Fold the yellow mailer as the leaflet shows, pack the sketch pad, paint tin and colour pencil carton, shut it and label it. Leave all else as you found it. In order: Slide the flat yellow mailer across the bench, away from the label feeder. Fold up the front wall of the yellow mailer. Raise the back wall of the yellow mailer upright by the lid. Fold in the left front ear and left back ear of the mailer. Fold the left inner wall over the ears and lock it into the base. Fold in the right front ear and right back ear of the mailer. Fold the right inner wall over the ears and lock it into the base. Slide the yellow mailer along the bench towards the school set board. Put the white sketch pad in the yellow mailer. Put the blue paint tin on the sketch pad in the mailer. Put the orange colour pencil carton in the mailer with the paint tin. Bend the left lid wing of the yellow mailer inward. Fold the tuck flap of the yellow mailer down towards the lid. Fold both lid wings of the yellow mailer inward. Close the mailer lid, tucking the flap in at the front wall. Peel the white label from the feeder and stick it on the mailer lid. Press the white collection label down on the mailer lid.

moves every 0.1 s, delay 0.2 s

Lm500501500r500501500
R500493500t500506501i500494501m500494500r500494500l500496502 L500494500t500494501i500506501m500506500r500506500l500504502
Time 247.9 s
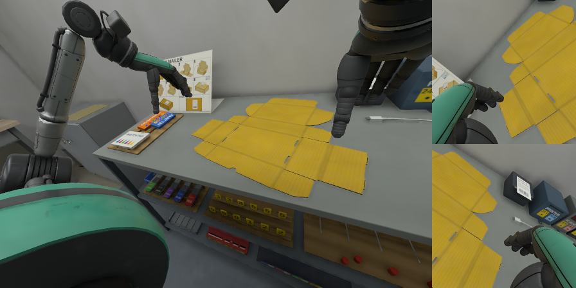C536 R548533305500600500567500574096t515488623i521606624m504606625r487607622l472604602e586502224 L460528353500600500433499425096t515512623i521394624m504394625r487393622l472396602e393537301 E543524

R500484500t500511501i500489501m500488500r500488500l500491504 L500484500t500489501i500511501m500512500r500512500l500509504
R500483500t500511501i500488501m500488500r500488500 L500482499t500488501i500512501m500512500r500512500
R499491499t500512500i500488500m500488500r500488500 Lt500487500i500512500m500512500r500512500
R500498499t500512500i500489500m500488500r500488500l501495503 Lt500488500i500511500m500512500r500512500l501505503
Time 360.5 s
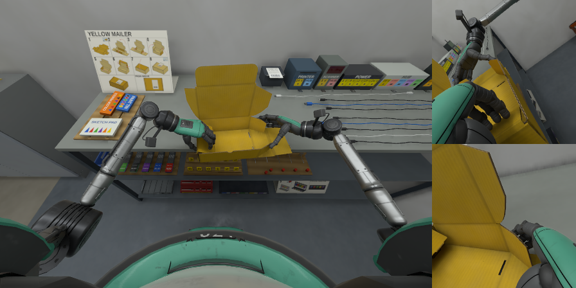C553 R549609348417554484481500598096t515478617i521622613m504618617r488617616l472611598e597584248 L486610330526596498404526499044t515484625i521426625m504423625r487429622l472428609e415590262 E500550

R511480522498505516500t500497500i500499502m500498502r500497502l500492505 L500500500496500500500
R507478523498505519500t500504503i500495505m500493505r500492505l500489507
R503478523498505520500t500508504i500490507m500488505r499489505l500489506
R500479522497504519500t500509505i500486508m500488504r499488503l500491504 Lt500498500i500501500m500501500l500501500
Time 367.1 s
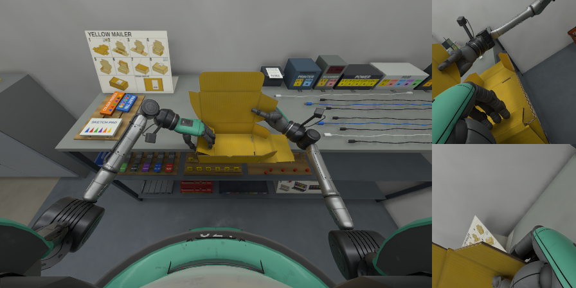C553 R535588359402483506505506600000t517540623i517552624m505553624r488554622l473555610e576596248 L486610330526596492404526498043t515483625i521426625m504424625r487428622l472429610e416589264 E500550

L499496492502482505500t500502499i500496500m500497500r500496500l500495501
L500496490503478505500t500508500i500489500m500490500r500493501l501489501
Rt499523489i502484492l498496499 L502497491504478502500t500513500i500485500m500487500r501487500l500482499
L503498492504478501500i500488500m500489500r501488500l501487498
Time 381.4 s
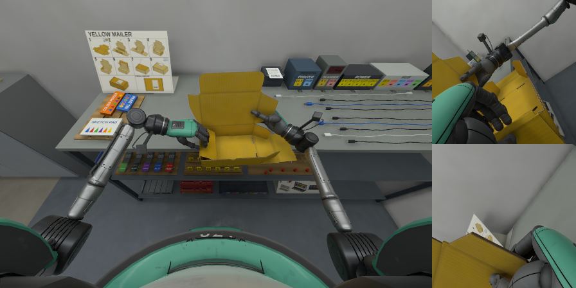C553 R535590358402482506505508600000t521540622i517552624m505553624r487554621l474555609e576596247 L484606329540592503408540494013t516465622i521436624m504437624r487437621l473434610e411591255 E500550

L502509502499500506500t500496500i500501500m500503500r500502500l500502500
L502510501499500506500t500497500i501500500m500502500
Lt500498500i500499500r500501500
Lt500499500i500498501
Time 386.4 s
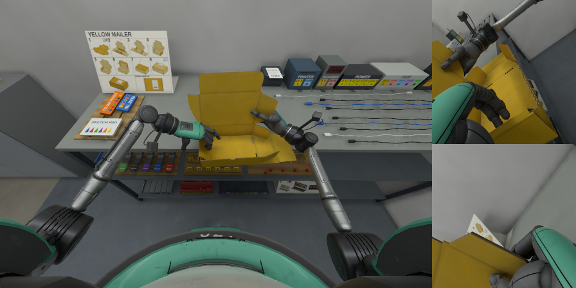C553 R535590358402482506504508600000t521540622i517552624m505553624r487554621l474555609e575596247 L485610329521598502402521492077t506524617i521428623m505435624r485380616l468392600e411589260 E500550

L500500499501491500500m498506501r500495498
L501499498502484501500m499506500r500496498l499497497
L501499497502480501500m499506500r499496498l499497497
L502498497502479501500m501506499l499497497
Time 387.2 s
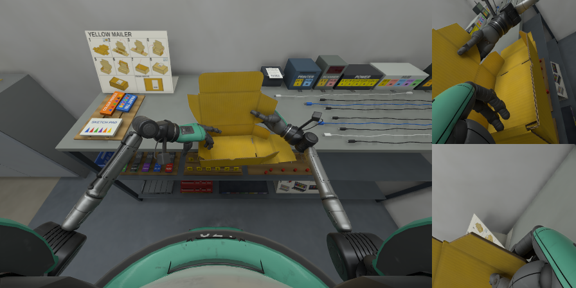C553 R534590358402482506504508600000t521540622i517552624m505553624r487554621l474554609e575596247 L485609327516598512410520462076t506524617i521428623m504437627r484365608l466386596e409592250 E500550

L504498498503479501500m500499498l499497497
L503498499502481501500m497501498
L502499500501488501500m497503499l499497497
L500500501m498506501l499497497
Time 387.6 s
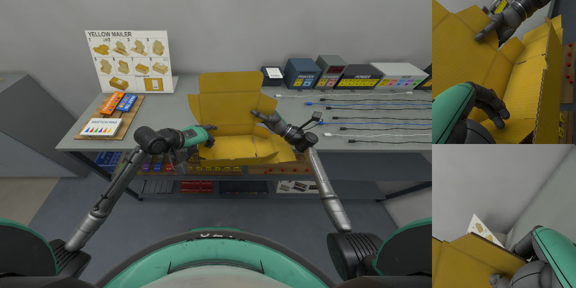C553 R535590358402482506504508600000t521540622i517552624m505553624r487554621l474554609e575596247 L487608326510597520425521438078t506524617i521428623m506435624r484365607l466386595e414596241 E500550

Lm498506501
Lm499506501l499497497
Lm500506500l499497497
Lm501506499l499497497
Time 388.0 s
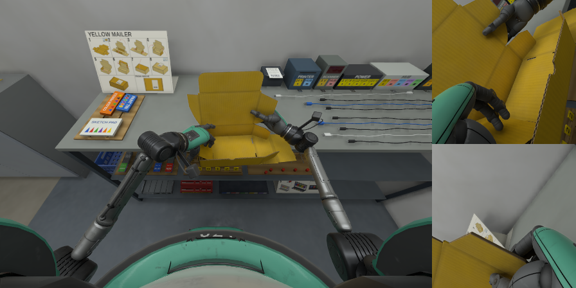C553 R534590358402482506504508600000t521540622i517552624m505553624r487554621l474554609e575596247 L487608326507597522432521430077t506524617i521428623m503436626r484365607l466385594e417597239 E500550

Lm502504497l499497497
Lt510506498m503501498l499497497
Lt511507497m503497498l499497497
Lm502496498l499497497
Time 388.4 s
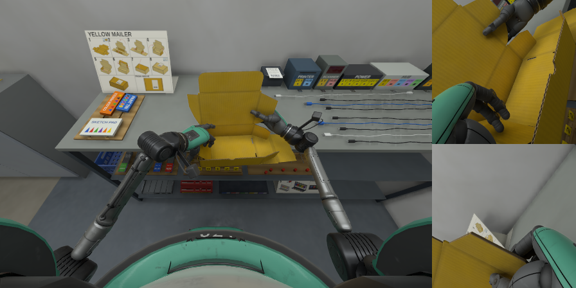C553 R534590358402482506504508600000t521540622i517552624m505553624r487554621l474554609e575596247 L487608326507597522431521430076t506524617i521428623m503438626r484365607l465384593e417597239 E500550

Lm500496499l499497497
Lm497498501l499497496
Lm497501502l499497496
Lm497506501
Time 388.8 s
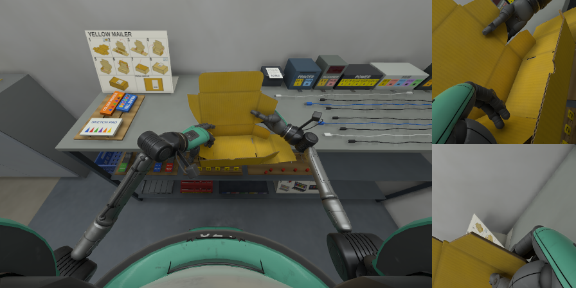C553 R535590358402482506504508600000t521540622i517552624m505553624r487554621l474554609e575596247 L487608326507597522431521430085t517531614i521428623m506434624r484365607l464380590e417597239 E500550

Lm498506501
Lm499507500
Lm501508498
Lm502508496
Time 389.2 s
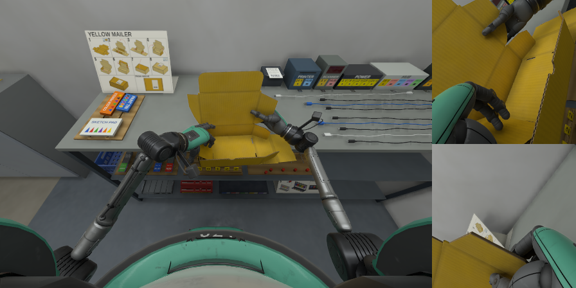C553 R534590358402482506504508600000t521540622i517552624m505553624r487554621l474554609e575596247 L487608326507597522431521431084t517531614i521428623m502435627r484365607l464380589e417597239 E500550

Lm503506496
Lm503503497
Lm502501497
Lm500499498
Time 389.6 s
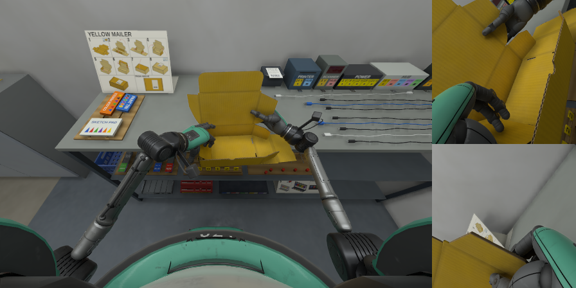C553 R534590358402482506504508600000t521540622i517552624m505553624r487554621l474554609e575596247 L487608326507597522431521431083t517531614i521428623m504439625r484365607l464379589e417597239 E500550

L500501501500498500500m498497500
L502501500501492501500m497497502l499497496
L503501500502486501500m497500502
L503501500502483502500m497503501
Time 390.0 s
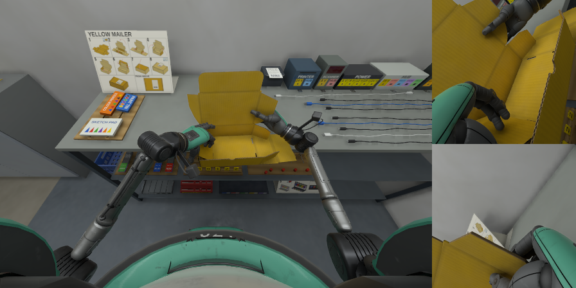C553 R534590358402482506504508600000t521540622i517552624m505553624r487554621l474554609e575596247 L487608326507597522432521430084t517531614i521428623m505437623r484365607l464379589e418597239 E500550

L503501500502483502500m499505501
L503501501502483502500m500507500
L503501501502483502500m502508499e518503495
L503502501501483502500m503508497e512502503
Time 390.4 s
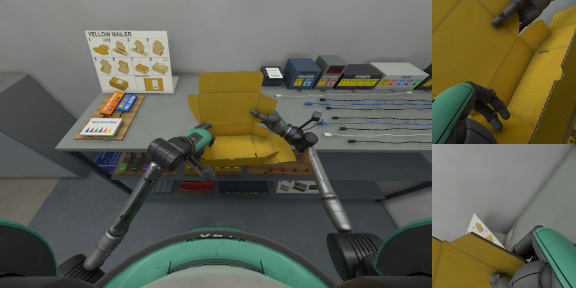C553 R534590358402482506504508600000t521540622i517552624m505553624r487554621l474554609e575596247 L488608326500597526447522418084t517531614i521428623m502435626r484365607l464379588e425600234 E500550

L502502501500482502500m503506496e508501509
L503502502500482502500m503501498e508501513
L502500503501485502500m501497498e507500514
L501500502500491501500m499493499
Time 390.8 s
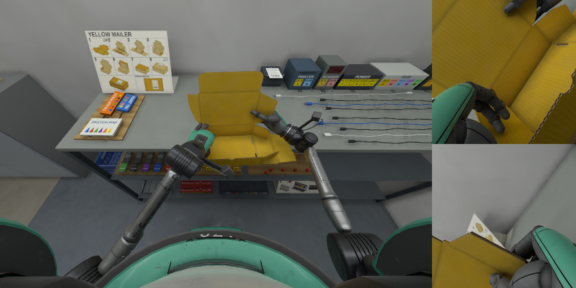C553 R534590358402482506504508600000t521540622i517552624m505553624r487554621l474554609e575596247 L489608326491596527468522408082t517531614i521428623m505440625r484365607l464379588e431601235 E500550

Lm497491501
Lm497490503
Lm497497502
Lm498500502l499498497
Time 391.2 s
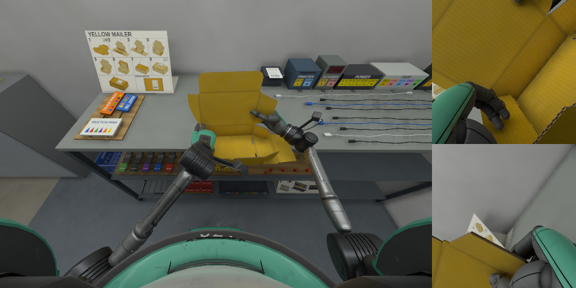C553 R534590358402482506504508600000t521540622i517552624m505553624r487554621l474554609e575596247 L490608326485596525481522404084t517531614i521428623m505435623r484365607l464378588e434601238 E500550

Lt499494504m500499502
L499501502500500500500t498485508m501499500
Lt497484507m501499500
Lt498484506m501507500
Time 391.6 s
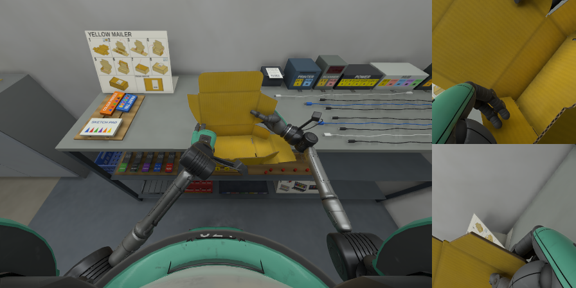C553 R534590358402482506504508600000t521540622i517552624m505553624r487554621l474554609e575596247 L490608326485596525481522404084t517530615i521428623m503432625r484365607l463379588e434601238 E500550

Lt500485503m501506501
Lt501487502m500506501
Lt501486501m500508500
Lt502481500m499507498
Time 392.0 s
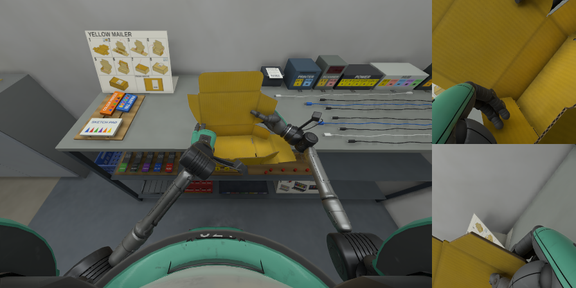C553 R534590358402482506504508600000t521540622i517552624m505553624r487554621l474554609e575596247 L490608326485596526481523405064t514510623i521428623m505435626r484365607l463379588e434601238 E500550

Lt502480500m499507497
Lm499502498
Lt503489502m499496499
Lt503494502m500494499
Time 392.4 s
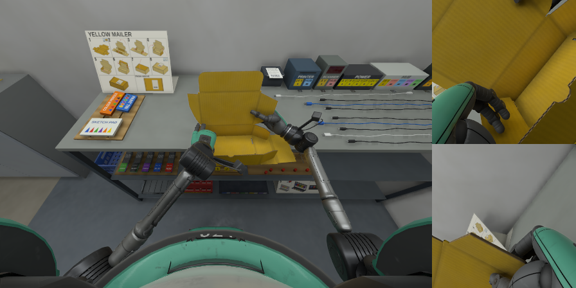C553 R534590358402482506504508600000t521540622i517552624m505553624r487554621l474554609e575597247 L490608326485596525481522404047t515496624i521428623m504441625r484365607l463379588e434601238 E500550

hold
Lt500508500m501498502
Lt500513498m501501502
Lt500513498m501503502
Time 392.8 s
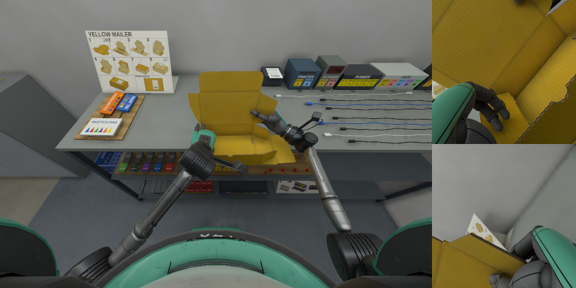C553 R534590358402482506505508600000t521540622i517552624m505553624r487554621l474554609e575597247 L490608326485596525481522404047t515494625i521428623m503437623r484365607l463378588e434601238 E500550

L500502501499500500500t500506499m501502502
L499504501497500500500t500498500m500500502e497499507
L499505502495499501500t500495501m500498501e496498512
L498506503495499501500t500495500m499496499e496498514
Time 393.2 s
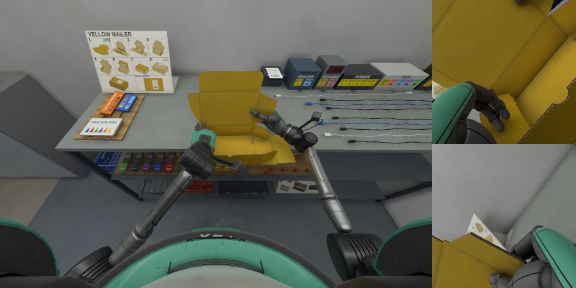C553 R534590358402482506504508600000t521540622i517552624m505553624r487554621l474554609e575597247 L490608326485596525481522404059t515507624i521428623m505438626r484365607l463378588e434601238 E500550

L498505503495499501500t500497500m498494499e497498512
L498505502495499501500m497494499e497498512
L498505503494499502500m497494500e497497513
L497505503494499502500m498496501e496497513
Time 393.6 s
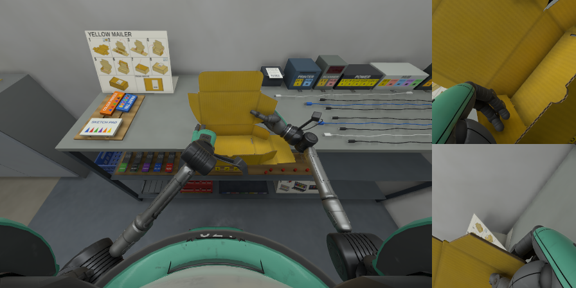C553 R534590358402482506504508600000t522540622i517552624m505553624r487554621l474554609e575597247 L490609326484597520481517403054t515501624i521428623m504437624r484365607l463378587e432600243 E500550

L497505503495500502500m500499502e497497511
L497505502495500502500m502504501e499499508
L497506502495500502500m503506501e501499506
L497506502495499501500m503506501e499498508
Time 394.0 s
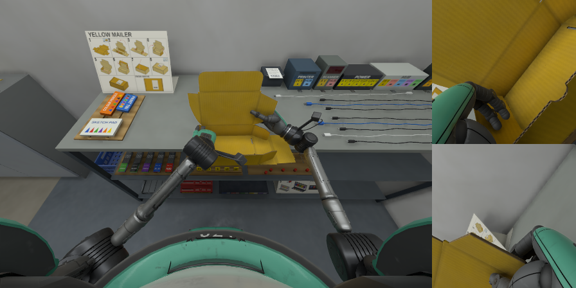C553 R534590358402482506504508600000t522540622i517552624m505553624r487554621l474554609e575597247 L489611326482597513482509402055t515501624i521428623m502434624r484365607l463378587e432599248 E500550

L498505502496500500500m502506500e497498508
L498504501497500500500m500502501e498499505
Lm498499500e500499501
Lm497494500
